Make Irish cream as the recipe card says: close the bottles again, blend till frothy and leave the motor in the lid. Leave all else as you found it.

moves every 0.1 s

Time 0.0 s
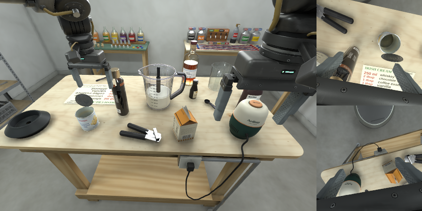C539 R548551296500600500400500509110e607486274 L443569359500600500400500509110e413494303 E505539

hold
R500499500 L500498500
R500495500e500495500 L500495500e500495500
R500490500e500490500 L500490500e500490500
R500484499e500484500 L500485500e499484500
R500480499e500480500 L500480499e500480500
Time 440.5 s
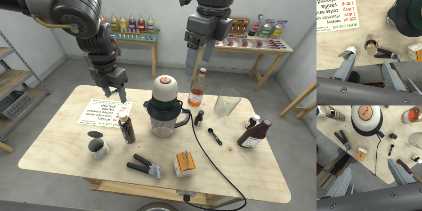C548 R530554330499600500566500575080e578478285 L463592336500600499589499455060e408504313 E505549

hold
hold
hold
hold
hold
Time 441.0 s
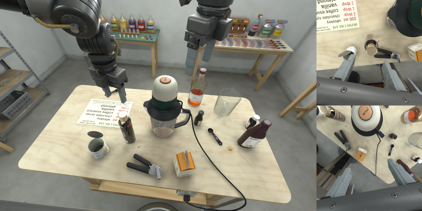C548 R530554330499600500566500575080e578478285 L463592336500600499589499455060e408504313 E505549

hold
hold
hold
hold
hold
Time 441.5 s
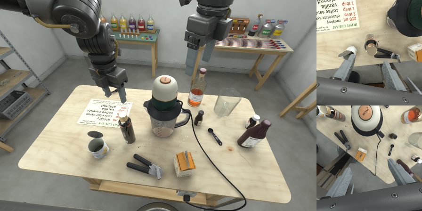C548 R530554330499600500566500575080e578478285 L463592336500600499589499455060e408504313 E505549

hold
hold
hold
hold
hold
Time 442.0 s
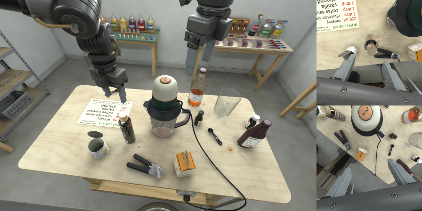C548 R530554330499600500566500575080e578478285 L463592336500600499589499455060e408504313 E505549

hold
hold
hold
hold
hold
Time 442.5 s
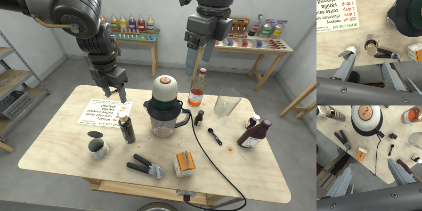C548 R530554330499600500566500575080e578478285 L463592336500600499589499455060e408504313 E505549

hold
hold
hold
hold
hold
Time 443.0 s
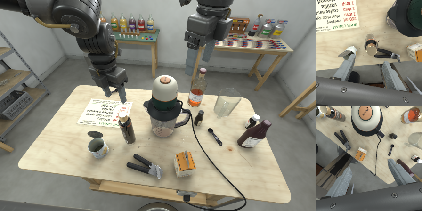C548 R530554330499600500566500575080e578478285 L463592336500600499589499455060e408504313 E505549

hold
hold
hold
hold
hold
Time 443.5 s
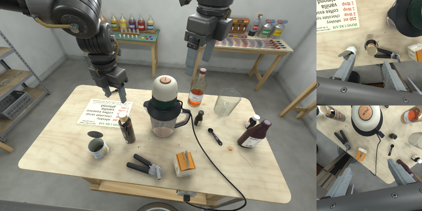C548 R530554330499600500566500575080e578478285 L463592336500600499589499455060e408504313 E505549

done
